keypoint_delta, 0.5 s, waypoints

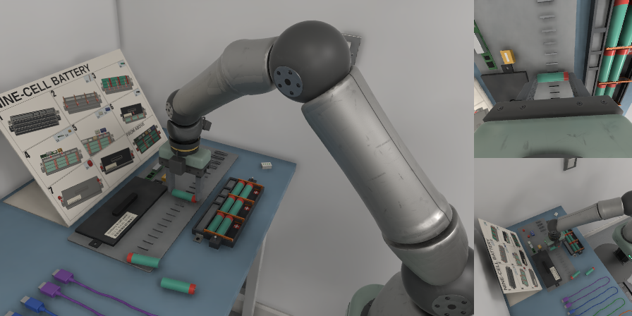R -85 548 690, 0 100 0, 93 0 -37, 64. Camera 1379, 4 54 84, 100 -8 0

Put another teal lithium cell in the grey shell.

R505483495507501493493501509
